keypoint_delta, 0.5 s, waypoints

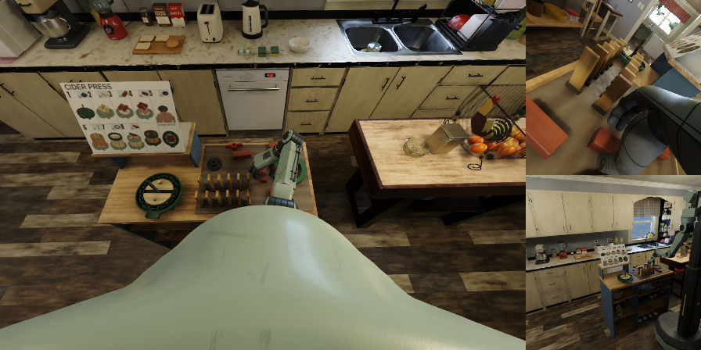R 4 861 498, 0 100 0, -99 0 -10, 52, tips 19 20 149, 31 91 150, 8 91 149, -13 49 80. Base. Camera 1743, 0 87 50, 100 0 0

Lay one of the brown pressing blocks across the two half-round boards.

R499519500505499502496500501t500500500i500499500m500499500r500500500 B500500500
